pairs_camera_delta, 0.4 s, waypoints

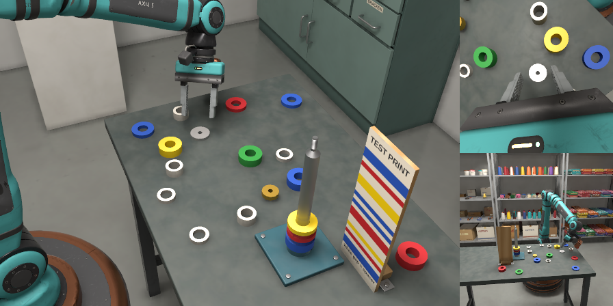R -76 -100 1236, -6 97 25, -99 -9 12, 57. Camera 812, 1 -75 -66

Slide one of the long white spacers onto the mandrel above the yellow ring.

position x=-50 y=-41 z=+66 rotation rx=+0.7 ry=-0.3 rz=+0.6
